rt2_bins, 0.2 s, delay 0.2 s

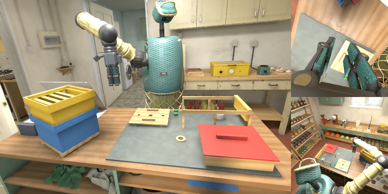R 727 -262 303, 0 0 -100, -100 -6 0, 30. Base. Camera 1518 -20 497, -94 -10 -34, -8 99 -7

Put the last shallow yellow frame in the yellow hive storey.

0 126 167 126 129 129 148 186 128 128 128
